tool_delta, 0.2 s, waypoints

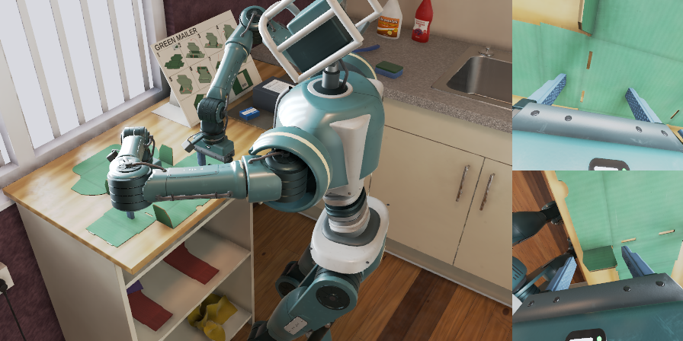R -126 892 1218, 0 100 1, -81 -1 58, 84. L -312 918 1121, 0 100 0, 58 0 82, 109. Base. Camera 1832, -1 59 81, 100 1 0

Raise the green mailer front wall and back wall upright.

R501504500500500500500 L500499516501499500501 B500500500
